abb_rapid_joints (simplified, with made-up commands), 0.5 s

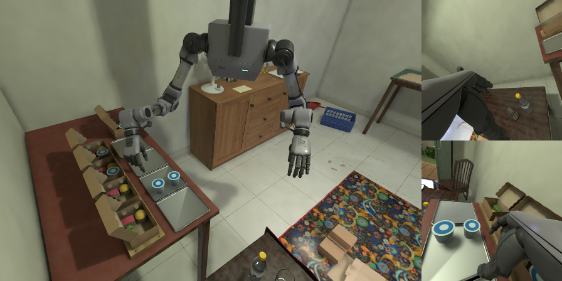R joints 13 21 98 42 -74 -5, 544 -302 902, -3 28 -96, 97 24 5, 44, tips 15 6 124, 24 87 125, 5 44 74, -11 40 66, -27 38 60. L joints -16 28 133 13 -67 20, 420 341 957, 18 0 -98, -98 0 -18, 96, tips 15 12 123, 26 -105 124, 5 -106 125, -16 -106 122, -40 -102 103. Torso joints 503. Base. Camera 1175 147 1583, -79 -18 -59, -25 97 5
T_ROB_R: MoveAbsJ [12.8,20.5,98.5,42.1,-73.5,-4.8], v10, fine, tool0;
T_ROB_R: g_MoveTo 44.3;
T_ROB_R: Set_thumb [14.8,5.7,124.3];
T_ROB_R: Set_index [24.1,86.5,125.4];
T_ROB_R: Set_middle [5.0,43.5,74.2];
T_ROB_R: Set_ring [-11.3,40.0,65.8];
T_ROB_R: Set_little [-27.0,37.6,59.6];
T_ROB_L: MoveAbsJ [-16.2,27.6,132.7,12.7,-67.2,20.0], v10, fine, tool0;
T_ROB_L: g_MoveTo 96.0;
T_ROB_L: Set_thumb [15.0,12.0,123.1];
T_ROB_L: Set_index [25.9,-105.4,124.4];
T_ROB_L: Set_middle [5.0,-106.2,125.3];
T_ROB_L: Set_ring [-16.1,-106.3,121.7];
T_ROB_L: Set_little [-39.7,-102.0,103.2];
Set_torso [502.9];
Set_base [0.0,0.0,0.0];

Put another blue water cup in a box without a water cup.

T_ROB_R: MoveAbsJ [10.8,-1.0,101.5,21.7,-76.4,-7.7], v300, fine, tool0;
T_ROB_R: g_MoveTo 44.6;
T_ROB_R: Set_thumb [14.9,5.4,124.3];
T_ROB_R: Set_index [23.7,86.8,125.4];
T_ROB_R: Set_middle [5.0,43.3,73.5];
T_ROB_R: Set_ring [-11.3,40.0,65.9];
T_ROB_R: Set_little [-27.3,37.5,59.1];
T_ROB_L: MoveAbsJ [-16.2,27.4,132.7,12.7,-67.2,19.9], v10, fine, tool0;
